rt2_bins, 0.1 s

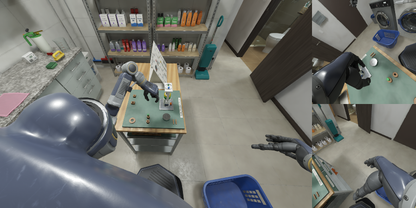R 436 -262 300, 17 57 -80, 79 -57 -23, 96, tips 15 -12 123, 21 106 124, 4 106 125, -13 107 122, -28 104 102. L 445 281 202, 1 0 -100, -31 95 0, 24, tips 15 -20 124, 15 -74 125, 6 -44 74, -10 -40 66, -22 -40 59. Head 32 53. Camera 102 33 729, 50 32 -80, 53 -85 -1

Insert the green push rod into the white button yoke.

0 128 128 128 128 128 128 0 128 128 128 128 128 128 128 128 128 128 128 128 128 128 128 119 132 116 129 129 126 191 128 128 128 128 128 128 128 128 128 128 128 128 128 128 128 128 128
